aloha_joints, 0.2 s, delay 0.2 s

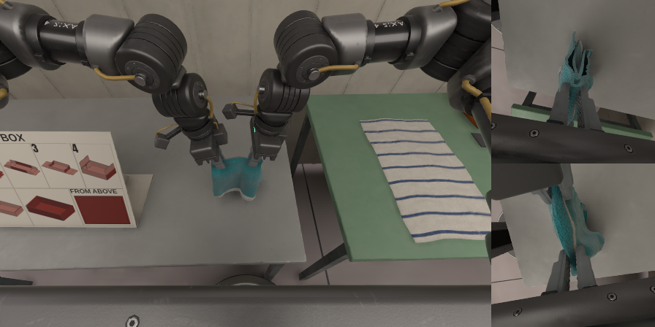R joints 100 14 -95 113 -70 6 97, 442 -19 1004, -1 23 -97, 100 7 0, 10. L joints 102 20 -98 121 -68 5 106, 434 65 1004, 2 -23 -97, 100 7 0, 12. Torso joints 756. Base. Head 0 55. Camera 123 0 1441, 57 0 -82, 0 -100 0
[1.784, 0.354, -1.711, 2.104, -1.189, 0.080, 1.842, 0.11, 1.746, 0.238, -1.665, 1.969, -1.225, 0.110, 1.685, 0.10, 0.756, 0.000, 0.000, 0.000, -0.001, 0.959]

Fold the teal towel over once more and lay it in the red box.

[1.879, 0.349, -1.652, 2.166, -1.204, 0.180, 1.920, 0.06, 1.881, 0.256, -1.664, 2.068, -1.184, 0.204, 1.813, 0.05, 0.756, 0.000, 0.000, 0.000, -0.002, 0.959]
